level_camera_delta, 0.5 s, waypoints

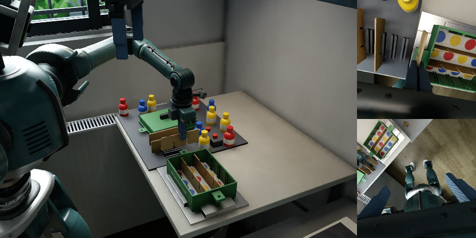R -94 187 630, 0 100 0, -13 0 -99, 110. L 10 611 959, 0 100 1, 41 0 -91, 2. Base. Camera 1597, 0 49 87, 100 1 0

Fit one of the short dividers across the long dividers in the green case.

R500500500 L576495353499501499498 B500500500
